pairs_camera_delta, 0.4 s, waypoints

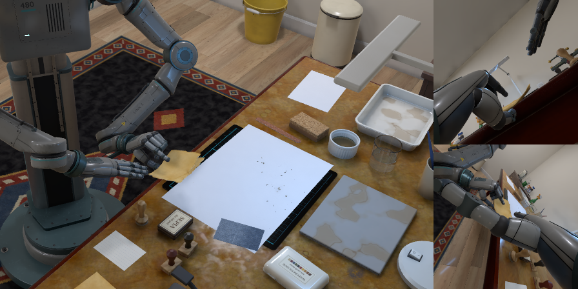R -270 120 1473, 17 80 57, 80 -45 39, 93, tips 123 8 34, 27 141 92, 5 150 97, -17 141 93, -39 120 81. L -150 52 1637, 75 63 -19, -33 61 72, 16, tips 15 -24 122, 15 -72 123, 6 -36 87, -9 -31 79, -18 -32 70. Camera 1104, 7 -77 -64

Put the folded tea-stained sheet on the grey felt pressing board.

R: position x=+0 y=+0 z=+0 thumb thumb_x=+0 thumb_y=+0 thumb_z=+0 index index_x=+0 index_y=+0 index_z=+0 middle middle_x=+0 middle_y=+0 middle_z=+0 ring ring_x=+0 ring_y=+0 ring_z=+0 little little_x=-1 little_y=+0 little_z=-1 | L: position x=+4 y=+2 z=-1 grip=-1 thumb thumb_x=+0 thumb_y=-3 thumb_z=+0 index index_x=+0 index_y=+5 index_z=+0 middle middle_x=+0 middle_y=+0 middle_z=+1 ring ring_x=+1 ring_y=+0 ring_z=+0 little little_x=+0 little_y=+0 little_z=+1
